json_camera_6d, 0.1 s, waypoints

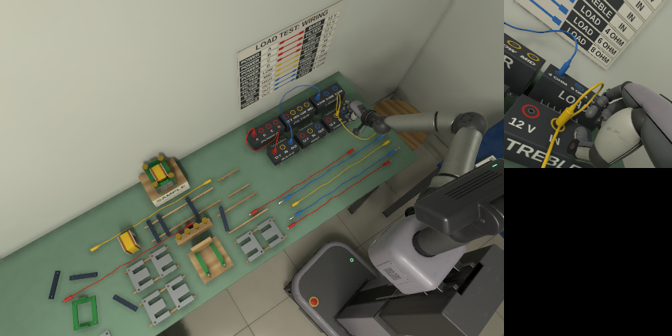R 384 -231 1472, -36 11 93, -28 -96 1, 9, tips 15 24 90, 15 54 92, 5 36 62, -8 34 56. Base. Camera 1329, 1 -40 -92
{"arm": {"position": [0.384, -0.231, 1.472], "rotation": [-0.891, 0.255, -0.375, -0.278, -0.960, 0.008], "gripper": 0.009, "thumb": [0.015, 0.024, 0.090], "index": [0.015, 0.054, 0.092], "middle": [0.005, 0.036, 0.062], "ring": [-0.008, 0.034, 0.056]}, "base": [0.000, 0.000, 0.000]}

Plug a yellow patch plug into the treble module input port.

{"arm": {"position": [0.382, -0.231, 1.471], "rotation": [-0.885, -0.023, -0.464, -0.043, -0.990, 0.131], "gripper": 0.009, "thumb": [0.015, 0.024, 0.090], "index": [0.015, 0.055, 0.091], "middle": [0.005, 0.036, 0.062], "ring": [-0.008, 0.034, 0.056]}, "base": [0.000, 0.000, 0.000]}
